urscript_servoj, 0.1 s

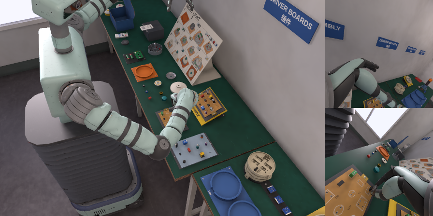R joints 50 38 -50 90 106 -73 -29, 459 -60 45, 0 6 -100, -5 100 6, 4, tips 13 29 105, 13 52 105, 6 38 52. L joints 78 65 -35 104 112 -59 92, 522 79 495, -9 -89 -44, -100 10 1, 81, tips 13 10 103, 18 -89 104, 3 -89 105. Torso joints 254. Base. Camera 142 -865 1056, 19 62 -76, 95 -31 -1
servoj([0.8652, 0.6673, -0.8766, 1.5697, 1.8536, -1.2654, -0.5080]) # right
rq_move(243) # right
set_thumb([0.013, 0.029, 0.105]) # right
set_index([0.013, 0.052, 0.105]) # right
set_middle([0.006, 0.038, 0.052]) # right
servoj([1.3659, 1.1389, -0.6055, 1.8173, 1.9527, -1.0217, 1.6092]) # left
rq_move(0) # left
set_thumb([0.013, 0.010, 0.103]) # left
set_index([0.018, -0.089, 0.104]) # left
set_middle([0.003, -0.089, 0.105]) # left
set_torso([0.254])
set_base([0.000, 0.000, 0.0000])

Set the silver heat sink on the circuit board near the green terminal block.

servoj([0.8597, 0.6606, -0.8781, 1.5605, 1.8469, -1.2594, -0.5182]) # right
rq_move(255) # right
set_thumb([0.014, 0.039, 0.101]) # right
set_index([0.014, 0.042, 0.102]) # right
set_middle([0.006, 0.037, 0.053]) # right
set_base([0.000, 0.000, -0.0002])
